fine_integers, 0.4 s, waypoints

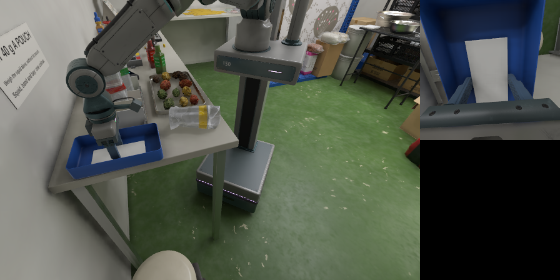R 684 -207 836, 0 0 -100, 73 69 0, 70. Base. Camera 938 211 1236, -68 -31 -66, -42 91 0
68445,-20678,83594,12448,28840,-3,6976,0,0,0

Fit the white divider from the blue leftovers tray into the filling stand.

68452,-20676,85174,12448,28839,-27,6477,4,0,-1
